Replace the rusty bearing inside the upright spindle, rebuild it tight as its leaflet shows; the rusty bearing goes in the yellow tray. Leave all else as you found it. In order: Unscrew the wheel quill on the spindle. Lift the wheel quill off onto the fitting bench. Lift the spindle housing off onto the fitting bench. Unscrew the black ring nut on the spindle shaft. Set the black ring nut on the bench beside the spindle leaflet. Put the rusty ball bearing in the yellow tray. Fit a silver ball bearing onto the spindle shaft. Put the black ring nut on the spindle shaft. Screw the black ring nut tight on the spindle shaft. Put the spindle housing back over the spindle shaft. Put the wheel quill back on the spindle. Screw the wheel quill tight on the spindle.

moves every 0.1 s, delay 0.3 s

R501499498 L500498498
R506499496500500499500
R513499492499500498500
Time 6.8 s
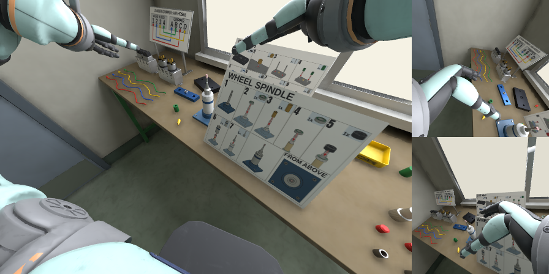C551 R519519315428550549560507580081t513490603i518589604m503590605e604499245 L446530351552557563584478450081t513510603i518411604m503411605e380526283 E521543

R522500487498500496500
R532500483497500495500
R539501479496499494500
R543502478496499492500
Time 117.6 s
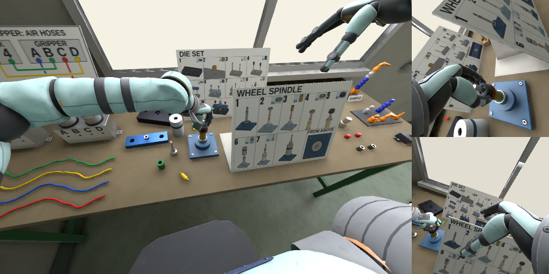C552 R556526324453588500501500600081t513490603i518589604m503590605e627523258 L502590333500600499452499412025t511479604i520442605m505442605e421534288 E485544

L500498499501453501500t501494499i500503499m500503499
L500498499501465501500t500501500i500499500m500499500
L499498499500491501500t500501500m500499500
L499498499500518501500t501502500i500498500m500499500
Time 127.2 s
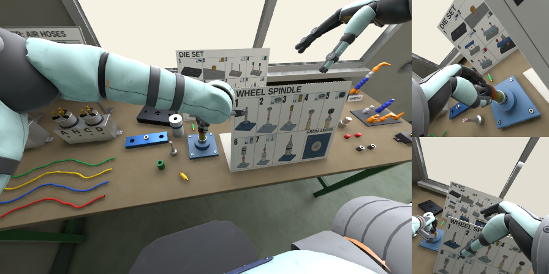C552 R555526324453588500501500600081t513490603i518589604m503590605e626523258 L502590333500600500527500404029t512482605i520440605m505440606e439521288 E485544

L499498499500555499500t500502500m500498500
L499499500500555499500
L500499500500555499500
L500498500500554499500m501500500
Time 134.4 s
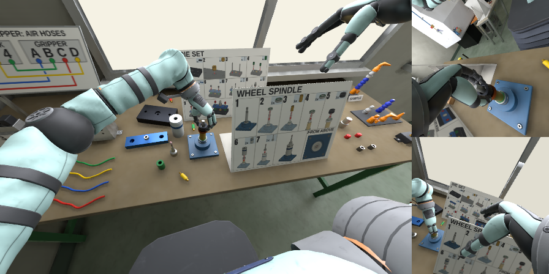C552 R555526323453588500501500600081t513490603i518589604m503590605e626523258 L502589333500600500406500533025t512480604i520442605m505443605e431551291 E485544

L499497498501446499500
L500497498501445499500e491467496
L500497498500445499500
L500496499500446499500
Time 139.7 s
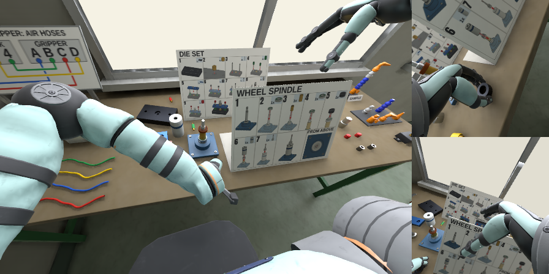C552 R555526324453588500501500600081t513490603i518589604m503590605e626523258 L513619299500600500469500405030t513482604i520439605m505439605e442538292 E485544

Lt499504500i500495500
hold
Lt500497500i500501500m500500501
Lt500489499i499506500m500504500
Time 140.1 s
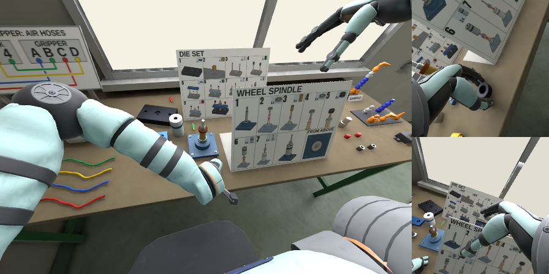C552 R555526324453588500501500600081t513490603i518589604m503590605e626523258 L513619299500600500469500405044t513488604i520432605m505433605e442538292 E485544

Lt501481497i499510499m500508499
Lt501480496i499510499m500509498
Lt501489498i500508499m500507499
L499499498t499512502i501498501m500497501
Lt499515502m500496501
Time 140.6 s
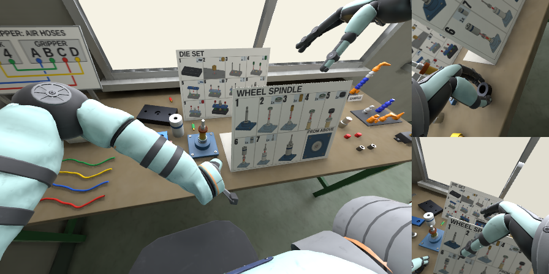C552 R555526324453588500501500600081t513490603i518589604m503590605e626523258 L513619299500600500469500405026t513476603i519437605m505438604e442539292 E485544

L500496498t499515501i500497501m500495501
L500492498t500512500m500498500
L500489499t500502500i500499500
L499488499t500497500
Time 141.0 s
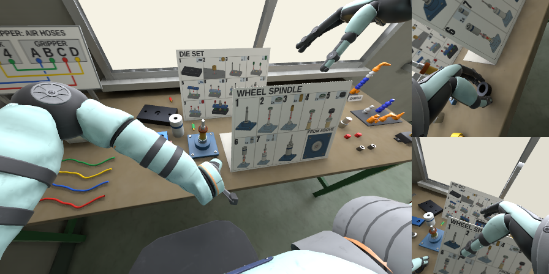C552 R555526324453588500501500600081t513490603i518589604m503590605e626523258 L513619299500600500469500405040t512487605i520435606m505435605e442538292 E485544

L499491499t500495500i500501500
hold
hold
hold
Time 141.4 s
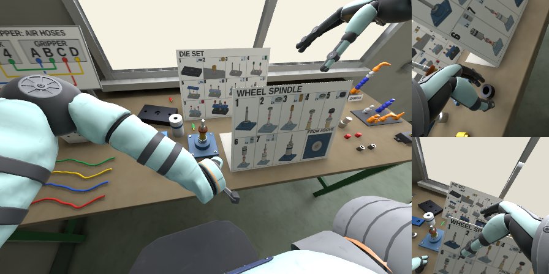C552 R555526324453588500501500600081t513490603i518589604m503590605e626523258 L513615299500600500469500405042t512489605i520434606m505434605e441535291 E485544

hold
Lt500503501i499495501m500505498
L499498498t500510501i497488501m499517489
Lt500517500i495481499m499527473
Lt500519498i495483498m500523464
Lt500515498i495488498m501513471
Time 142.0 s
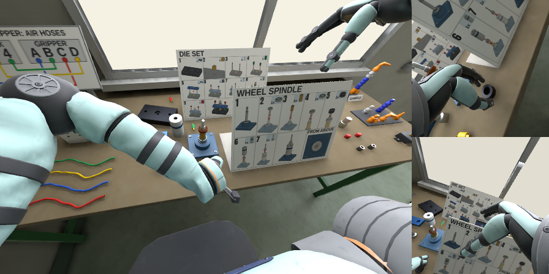C552 R555526324453588500501500600081t513490603i518589604m503590605e626523258 L513615299500600500469500405042t512490605i519430607m505440602e441535291 E485544

Lt500509498i497493498m501504482
hold
Lm500500496
hold
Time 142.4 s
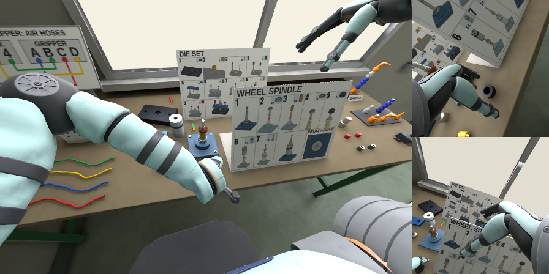C552 R555526324453588500501500600081t513490603i518589604m503590605e626523258 L513615299500600500469500405059t512509604i513412604m505463566e441535291 E485544

Lt500497501i500501500
L499492499500499498500t500488502i500507501
L499484499501496496500t501483501i500512500
L498473501501493494500i500510500
L497463503500490491500t500490500
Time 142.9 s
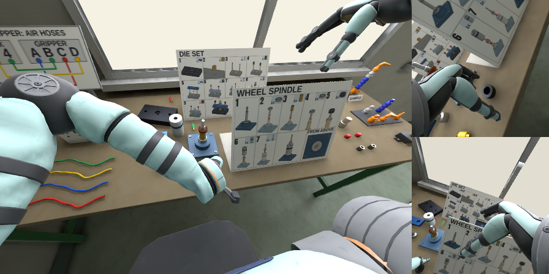C552 R555526324453588500501500600081t513490603i518589604m503590605e626523258 L513614298500600500469500405058t512509603i513415605m505463562e441534291 E485544

L496457505500488490500t500496500i500506499
L494454509500487489500t500497500i500503500
L492454515500486489500t500498500i500503500
L490457521501486489500t500495500i500502500
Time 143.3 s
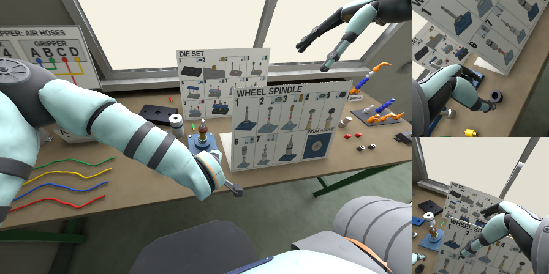C552 R555526324453588500501500600081t513490603i518589604m503590605e626523258 L512601300512599501481503402035t513493605i513427606m505463562e435526289 E485544

L488464528501486488500t500501500i499500500
L486471534500486488500t500498500i500503500
L484481539500487489500t500502500i499500500
L483492542501487489500i500501500
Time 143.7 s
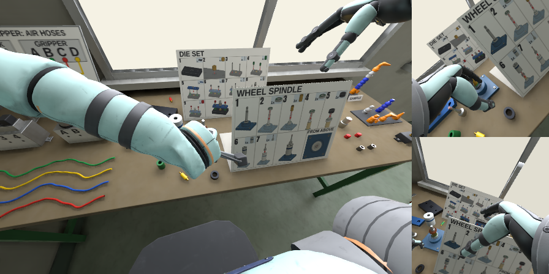C552 R555526324453588500501500600081t513490603i518589604m503590605e626523258 L510582308528596506503505400030t513489605i513431606m505463562e426518285 E485544

L485502537501488490500i500499500
L488510529501490491500
L492516517501493494500
L496520506
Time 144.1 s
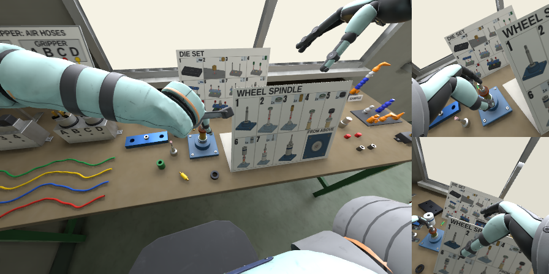C552 R555526324453588500501500600081t513490603i518589604m503590605e626523258 L504576326542590512524502403031t513490605i512431606m505463562e419523285 E485544

L499523500501499499500
L500525498t500499500
L500522498t500493500i500506500e502513503
L499515498i500508500e503509502
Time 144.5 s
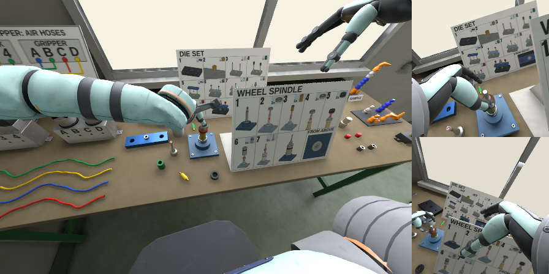C552 R556526323453588500501500600081t513490603i518589604m503590605e626523258 L501584333547587516532500405031t513491605i513431606m505463562e417531286 E485544

L499508498t500495500i500504500
Lt500499500i500502500
Lt500496500i500505500
hold
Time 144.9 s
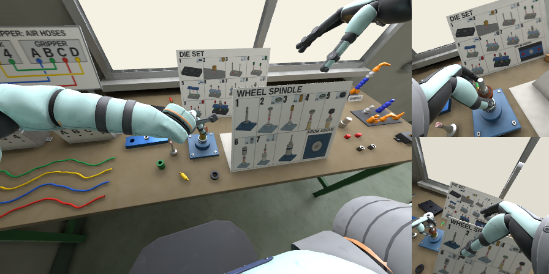C552 R555526324453588500501500600081t513490603i518589604m503590605e626523258 L501593333548586516532500405023t513485605i513436606m505463562e418536287 E485544

Lt500495500
Lt500497499i501505499
L499498499t500492498i501509498m500500498
L499493499t501488497i502513496m500500497
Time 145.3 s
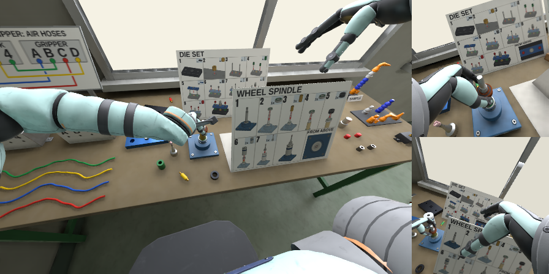C552 R555526324453588500501500600081t513490603i518589604m503590605e626524258 L501594333547586516532500405020t513483605i513439606m505463562e418536287 E485544

L499486499i501512497
L499479499t501487497i501513497m500500497
L500474498m500500497
L500472498
